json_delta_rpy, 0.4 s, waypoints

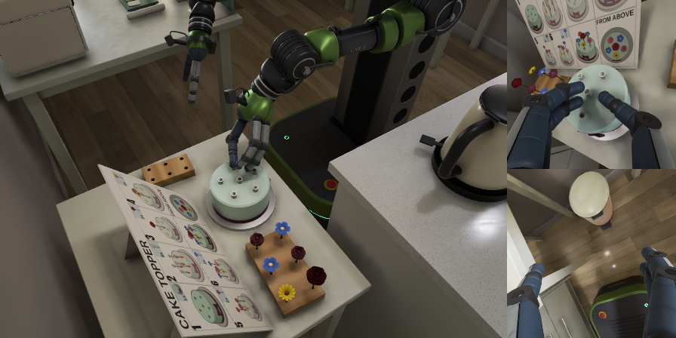R 512 -112 28, 36 13 -92, -36 -89 -27, 126, tips 0 -75 146, 12 74 147, -12 74 147. L 567 244 102, 65 49 -59, 20 -85 -49, 19, tips 0 18 145, 12 -18 146, -12 -18 147. Base. Camera 830 725 730, -34 -55 -77, -85 53 0

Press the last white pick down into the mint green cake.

{"right": {"position": {"x": 0.5, "y": -0.1, "z": -0.4}, "index": {"index_x": 0.0, "index_y": -0.1, "index_z": 0.0}, "middle": {"middle_x": 0.0, "middle_y": -0.1, "middle_z": 0.0}}, "left": {"position": {"x": -1.1, "y": 0.2, "z": -8.2}, "rotation": {"roll": 0.0, "pitch": 0.6, "yaw": 0.0}, "grip": 0.20, "thumb": {"thumb_x": 0.0, "thumb_y": 7.1, "thumb_z": 1.2}, "index": {"index_x": 0.0, "index_y": 0.3, "index_z": 0.3}, "middle": {"middle_x": 0.0, "middle_y": -0.1, "middle_z": -0.1}}, "base": {"forward": 0.0, "left": 0.1, "turn_left": 0.0}}
